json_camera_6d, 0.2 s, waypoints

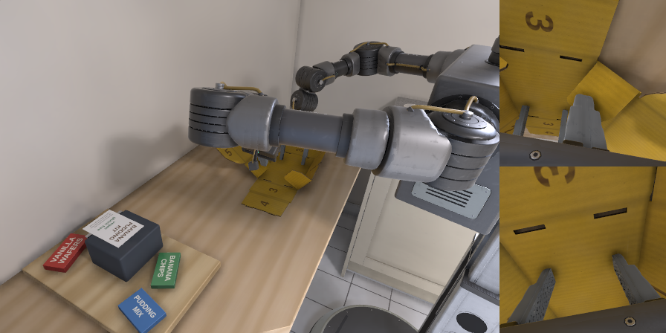R 156 -28 1129, -16 96 25, 92 24 -31, 70. L 48 -15 1020, 15 46 88, -89 -32 32, 0. Base. Camera 1517, 3 -83 -55
{"right": {"position": [0.156, -0.028, 1.129], "rotation": [0.352, -0.179, 0.919, 0.922, 0.235, -0.308], "gripper": 0.070}, "left": {"position": [0.048, -0.015, 1.020], "rotation": [-0.423, 0.832, -0.359, -0.894, -0.317, 0.317], "gripper": 0.000}, "base": [0.000, 0.000, 0.000]}

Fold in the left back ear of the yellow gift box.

{"right": {"position": [0.156, -0.023, 1.132], "rotation": [0.353, -0.181, 0.918, 0.922, 0.236, -0.308], "gripper": 0.070}, "left": {"position": [0.048, -0.011, 0.975], "rotation": [-0.624, 0.693, -0.362, -0.767, -0.453, 0.455], "gripper": 0.000}, "base": [0.000, 0.000, 0.000]}
